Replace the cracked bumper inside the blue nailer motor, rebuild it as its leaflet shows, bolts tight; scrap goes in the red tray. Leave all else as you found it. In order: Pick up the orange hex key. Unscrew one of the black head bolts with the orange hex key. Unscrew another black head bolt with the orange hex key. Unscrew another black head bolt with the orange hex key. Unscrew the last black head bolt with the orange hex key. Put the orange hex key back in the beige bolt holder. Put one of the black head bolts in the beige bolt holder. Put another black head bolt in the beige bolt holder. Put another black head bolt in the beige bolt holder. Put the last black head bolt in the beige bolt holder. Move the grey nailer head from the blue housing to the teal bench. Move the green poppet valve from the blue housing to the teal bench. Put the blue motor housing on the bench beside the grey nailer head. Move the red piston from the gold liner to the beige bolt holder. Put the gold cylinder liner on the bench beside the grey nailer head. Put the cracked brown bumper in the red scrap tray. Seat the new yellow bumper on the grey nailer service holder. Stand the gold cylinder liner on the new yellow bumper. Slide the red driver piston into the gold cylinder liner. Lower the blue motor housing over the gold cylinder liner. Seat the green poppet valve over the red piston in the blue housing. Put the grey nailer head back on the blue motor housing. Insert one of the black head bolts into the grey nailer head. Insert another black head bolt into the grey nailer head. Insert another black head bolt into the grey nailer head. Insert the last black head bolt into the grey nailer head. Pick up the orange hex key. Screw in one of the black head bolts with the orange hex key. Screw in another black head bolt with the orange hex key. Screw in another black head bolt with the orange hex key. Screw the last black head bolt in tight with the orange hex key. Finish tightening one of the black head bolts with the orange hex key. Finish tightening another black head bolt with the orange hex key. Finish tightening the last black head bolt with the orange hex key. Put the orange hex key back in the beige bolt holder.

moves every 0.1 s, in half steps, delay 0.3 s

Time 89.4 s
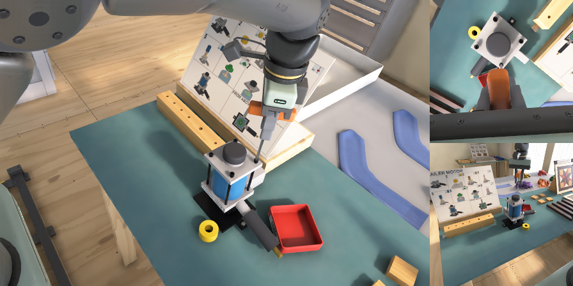C545 R535599356500600500505500600019e475513293

R500490500500544500500
R500496498500590500500
R500500498500610500500
R500500498500612500500
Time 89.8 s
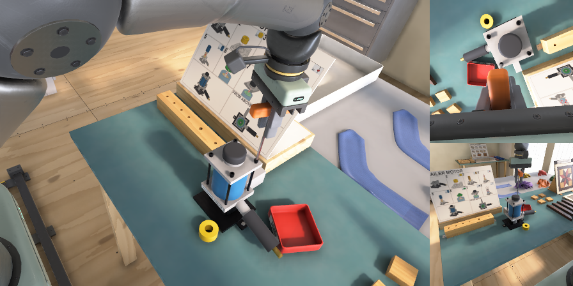C545 R535598356500600500471500596019e478515290

R498500498500612500500
R498500498500612500500e482490518
R498500498500612500500
R498500498500610500500
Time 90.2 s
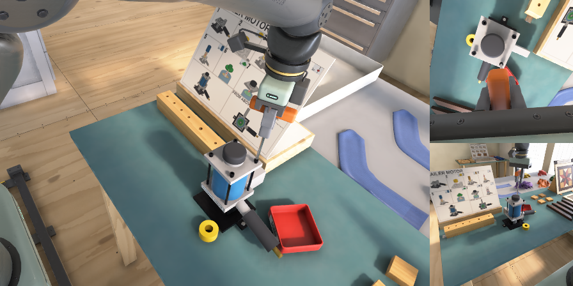C545 R535598356500600500550500587019e473512296

R496500502500610500500
R498500500500612500500
R498500500500612500500
R498500500500612500500
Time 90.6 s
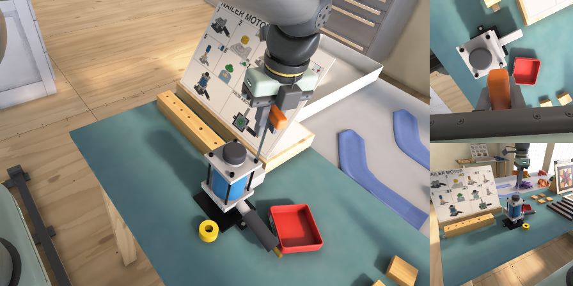C545 R534598355500600500598500520019e469509300

R498500502500612500500
R498500502500612500500
R498500502500612500500
R500500502500612500500e494498514
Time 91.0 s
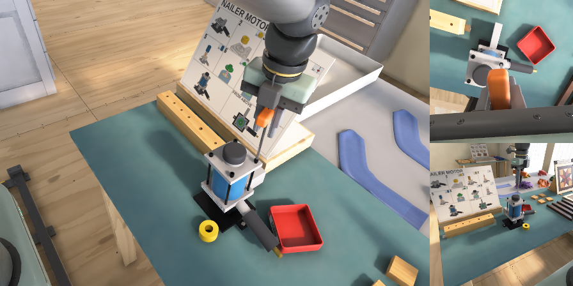C545 R534598355500600500580500439019e466508305

R500500502500612500500
R500500502500612502500
R500500504500612500500
R502502502500604500500
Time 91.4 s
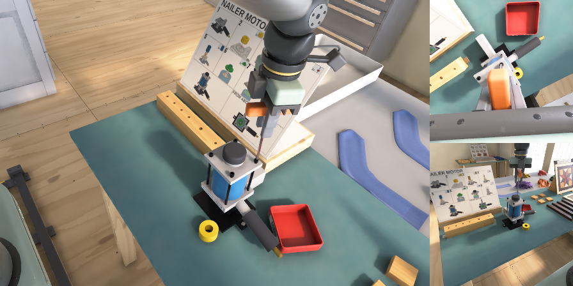C545 R534598356500600500507500400019e463507309

R500506500500564500500
R500510500500524500500
hold
hold
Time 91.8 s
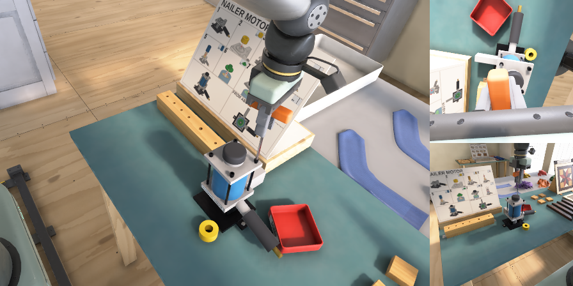C545 R534598356500600500435500424019e461507314

R500502500
hold
R500502500500474500500
R500502500500428500500
R498502498500398500500
R500502498500388500500
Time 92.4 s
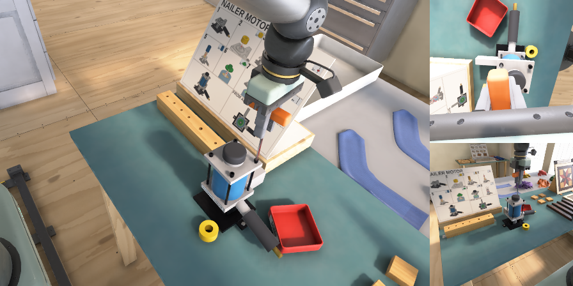C545 R534599356500600500431500428019e461507314

R500502498500388500500
R500502498500388500500
R502502498500386500500e515504474
R502502498500386500500
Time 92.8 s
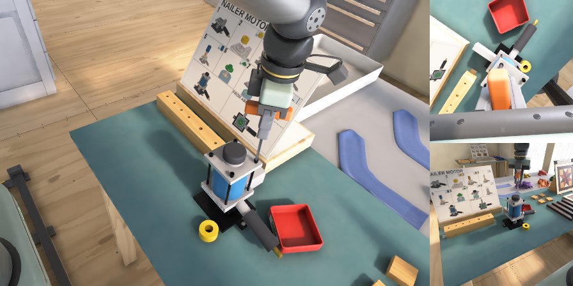C545 R534599356500600500491500400019e463507311

R502502498500388502500
R502502498500388500500
R502502498500388500500
R502502498500388500500
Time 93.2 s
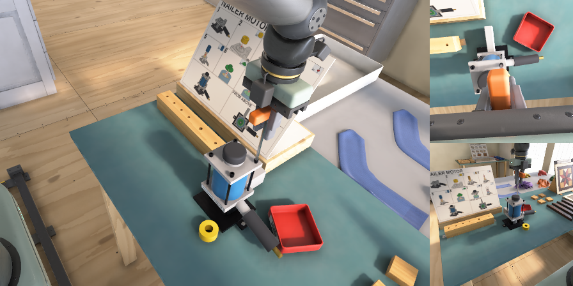C545 R534599356500600500569500428019e466508306

R504502500500388500500
R504502500500388502500e523514471
R502502500500388500500
R502502500502388500500
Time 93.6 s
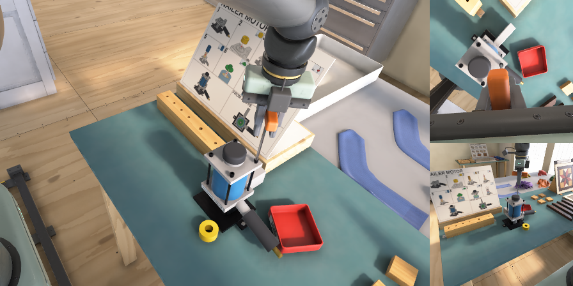C545 R534599355500600500600500504019e468509302

R502502502500386500500
R502502502500386502500
R502502502500388500500
R500502502500388500500
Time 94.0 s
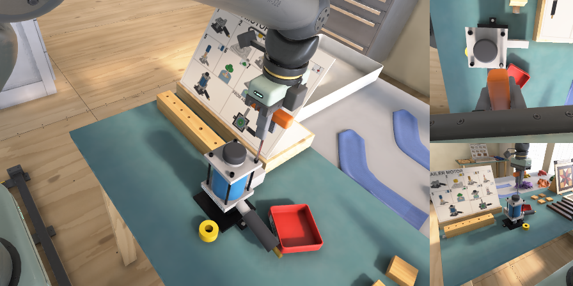C545 R535599355501600500563500578019e472511296

R500496502500414500500
R500482500502460502500
R500464500502492500500e496498492
R498452502500506500500e490492498
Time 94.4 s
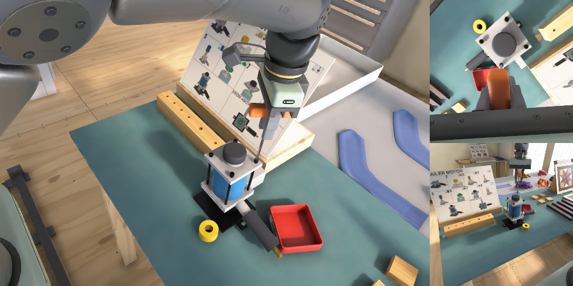C545 R535599356501600500482501598019e477515291

R496456502498524500500
R488472502500552500500
R480488503500578500500
R476496503500596500500
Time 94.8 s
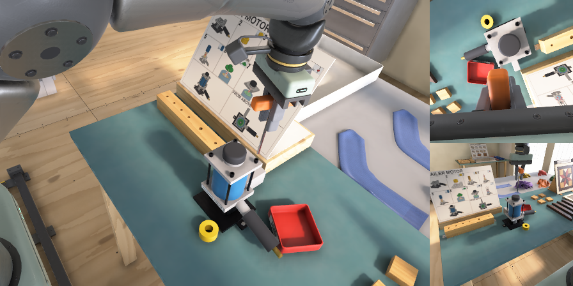C545 R535593356500600500467500594019e476514289

R476500505500606500500
R476500505500608500500
R476500505498608500500
R474500503498608500500
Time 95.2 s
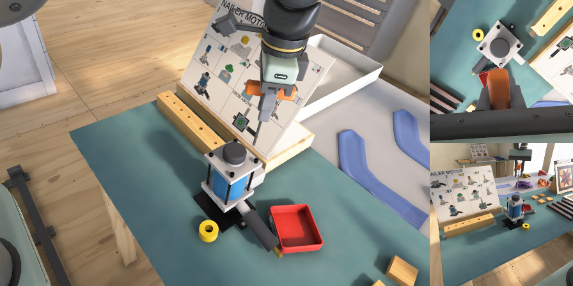C545 R531589357500600500520500598019e470509293

R476500503500608500500
R476500503500608500500
R476500505500608500500
R474500505500610500500e474488511
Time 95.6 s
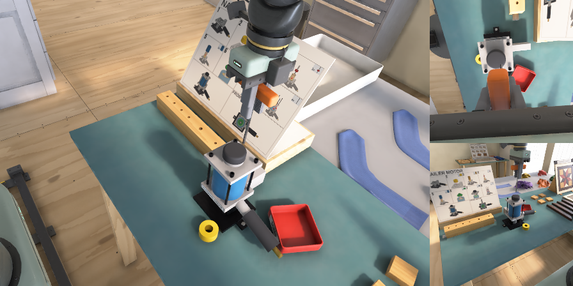C545 R526589358500600500586500552019e462505298

R474500505500610500500e476490507
R476500503500608500500
R476500505500608500500
R474500505500608500500
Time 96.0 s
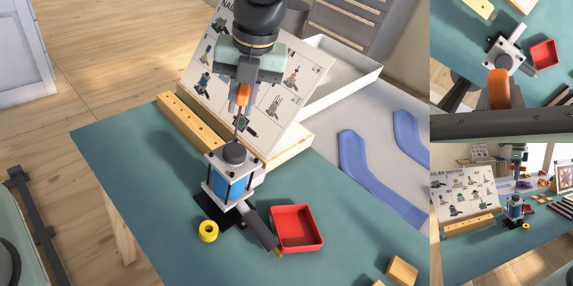C545 R520589358500600500596500472019e455502302

R476500505500608500500
R478502503500608500500
R482506502500608500500
R488514502500610500500
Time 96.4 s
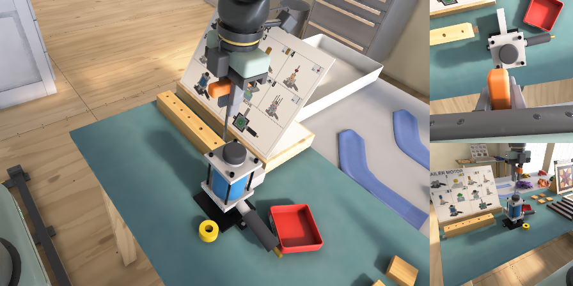C545 R515589359500600500545500411019e450500304

R494520502500610500500
R498522500500608500500
R498522500500604500500
R500522500500598500500
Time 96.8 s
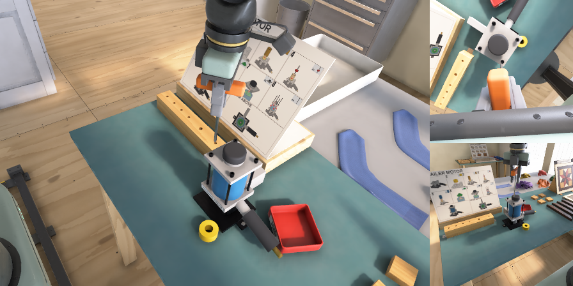C545 R511591360500600500464500407019e446499306

R500520500500582500500
R500514500500556498500
R500506500500530498500
R500500500500512500500
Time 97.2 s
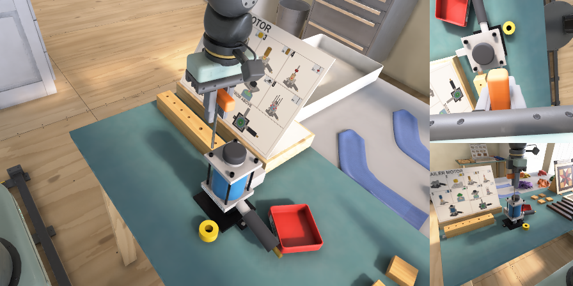C545 R511596360499600500409499459019e446499309

R500500500
hold
hold
R500506500
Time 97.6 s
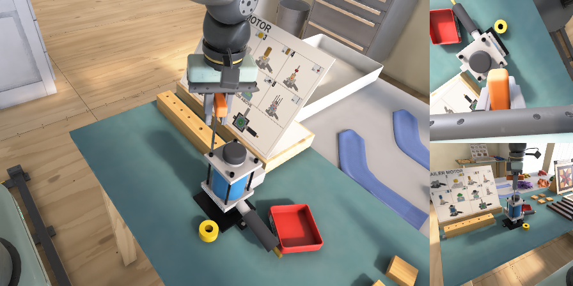C545 R511598360500600500401500486019e446500310

R500510500
R500512500
R500512500e508502496
R500508500
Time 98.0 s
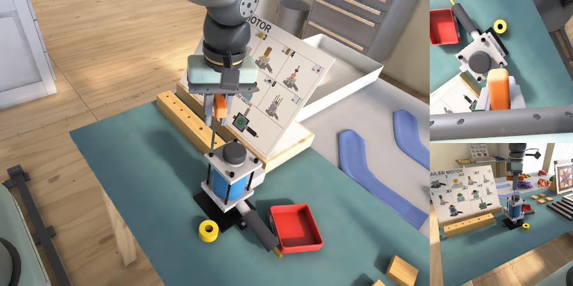C545 R511599360500600500401500486019e446500310

hold
hold
R498502500500454500500
R498502500500406500500
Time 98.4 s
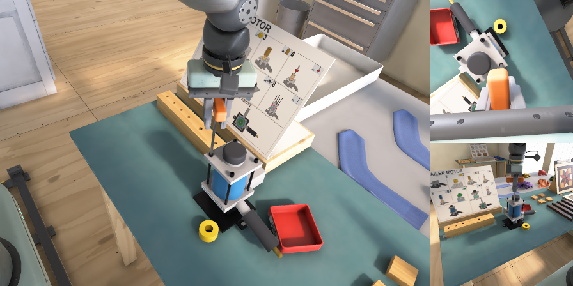C545 R511600360500600500401500486019e448500310

R498502498502390500500
R498502498500388500500
R498502498500388500500
R500502498500388500500
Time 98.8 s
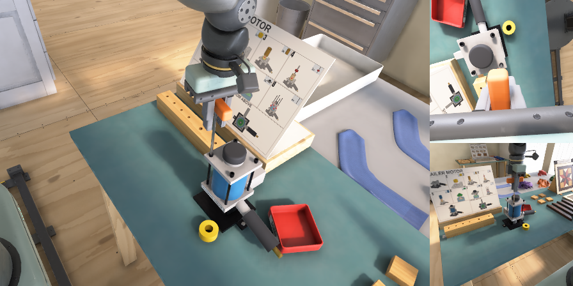C545 R510600360500600500417500445019e448500309

R500502498500390500500
R500502498500388500500e514502484
R502502498500388500500
R502502498500388500500
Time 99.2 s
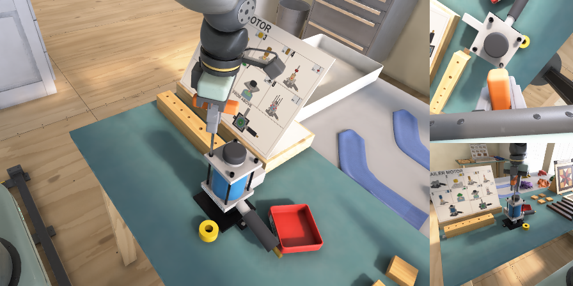C545 R510600359500600500486500401019e449500307

R502502498500388500500
R502502500500388500500
R502502500500390500500
R502502500500388500500
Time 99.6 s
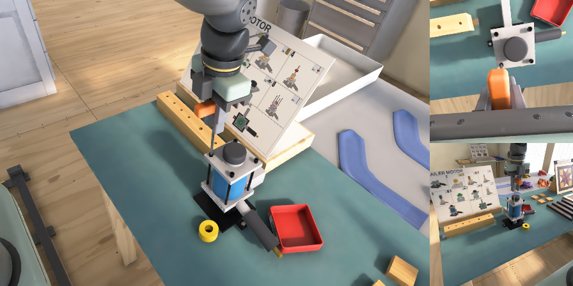C545 R510600359500600500564500424019e451500303

R502502500502388500500e519506477
R502502500502390500500
R502502500502390500500
R502502502500388500500
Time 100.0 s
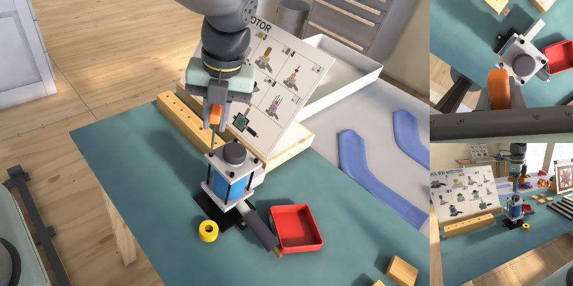C545 R510600358500600499600500497019e454501301

R502502502500388500500
R502502502500388502500
R502502502500388502500e531516471
R500502502500388500500
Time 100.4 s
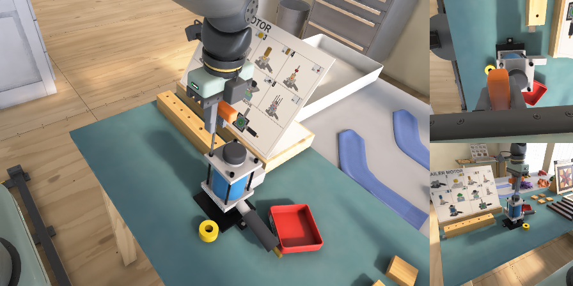C545 R511600358501600500569500573019e458502296

R500502502502390500500
R500502502500398502500
R500494502500436502500
R500488500500484502500
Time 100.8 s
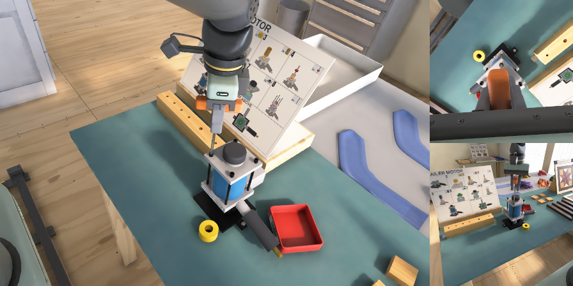C545 R511600359501600500491500600019e463505291

R500490498500546500500
R500498498500594500500
R498500500500612498500
R500500498500614498500e473486525
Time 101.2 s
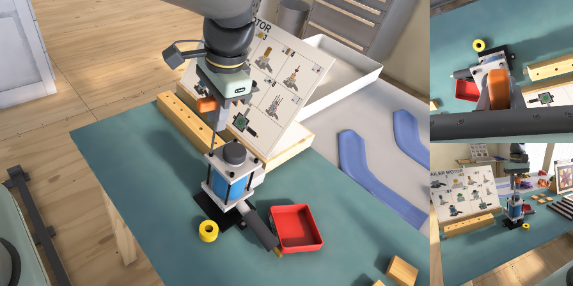C545 R511599359500600500460500592019e467508287

R500500498500616500500
R500500496500616500500
R498498498500616500500
R496500500500616500500
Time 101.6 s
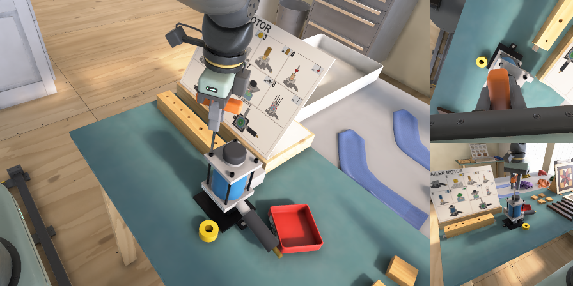C545 R511599359500600500542500591019e460504293

R498500500500616500500
R498500500500616500500
R498500500500616500500
R498500502500616500500
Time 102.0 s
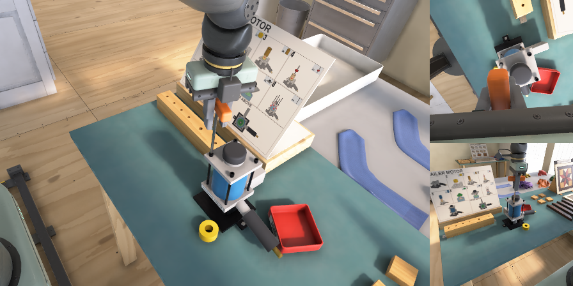C545 R511599358500600500597500525019e455502298

R498500502500616500500
R498500502500616500500e494498510
R498500502500616500500
R500500502500616500500
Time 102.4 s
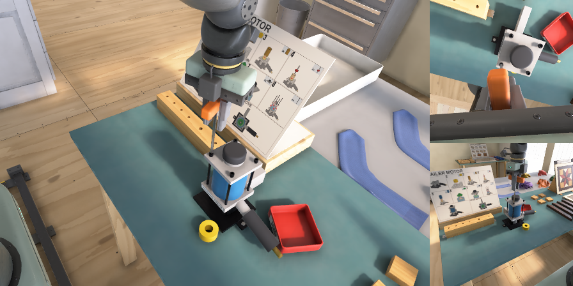C545 R510599359500600500581500441019e452500302

R500500502500616500500
R500500502500618500500
R502500502500616500500
R502500502500616500500
